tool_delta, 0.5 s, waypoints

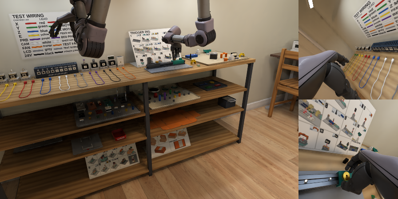R 178 319 1543, 1 100 0, 23 0 97, 33, tips 15 23 124, 23 71 125, 5 71 125, -11 40 62, -27 38 56. L -462 96 1127, -25 97 -4, 97 25 -7, 96, tips 15 12 123, 26 -105 124, 5 -106 125, -16 -106 122, -40 -102 103. Base. Camera 1236, -2 39 92, 100 5 0

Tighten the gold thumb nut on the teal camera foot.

R498499499500501380499t500500500i500501500r500500503l500500503 L500500500500500500500 B500500500
